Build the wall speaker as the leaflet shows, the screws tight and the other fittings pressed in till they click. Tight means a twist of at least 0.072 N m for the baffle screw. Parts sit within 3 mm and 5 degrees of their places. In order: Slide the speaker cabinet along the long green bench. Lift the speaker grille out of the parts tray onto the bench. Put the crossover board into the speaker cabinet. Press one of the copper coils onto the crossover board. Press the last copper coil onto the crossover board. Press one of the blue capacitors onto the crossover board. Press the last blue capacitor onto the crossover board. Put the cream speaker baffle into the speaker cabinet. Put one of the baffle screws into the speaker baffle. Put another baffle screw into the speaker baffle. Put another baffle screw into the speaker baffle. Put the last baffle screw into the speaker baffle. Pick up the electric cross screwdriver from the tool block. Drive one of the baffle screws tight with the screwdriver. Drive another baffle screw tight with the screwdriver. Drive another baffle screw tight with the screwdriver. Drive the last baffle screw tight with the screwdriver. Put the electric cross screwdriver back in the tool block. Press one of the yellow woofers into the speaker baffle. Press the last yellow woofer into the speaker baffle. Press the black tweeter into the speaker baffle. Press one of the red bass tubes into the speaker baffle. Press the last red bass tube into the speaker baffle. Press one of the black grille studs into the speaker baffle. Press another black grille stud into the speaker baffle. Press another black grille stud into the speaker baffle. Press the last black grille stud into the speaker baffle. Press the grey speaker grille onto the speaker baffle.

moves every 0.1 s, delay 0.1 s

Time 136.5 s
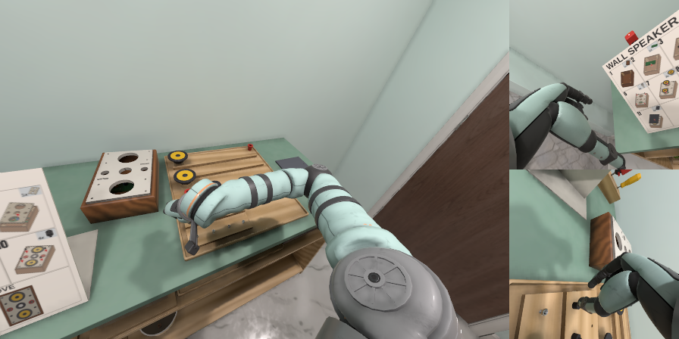C538 R469612324511594533405500530010t513523605i513555605m505536563e553574337 L356555217489599508581514442061t513511603i513411604m505463563e416516135 E457529

B518554425
B517552428
B515549433
B514546438
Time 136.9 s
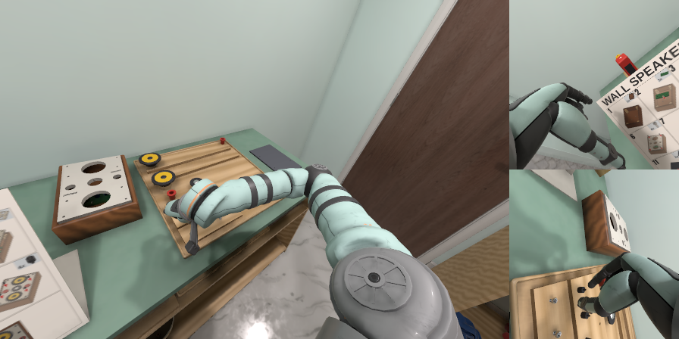C538 R469612324511594533405501530010t513523605i513555605m505536563e553574337 L356555217489599508581514442061t513511603i513411604m505463563e417516135 E457529

B512541444
B510536451
B509530459
B507524467
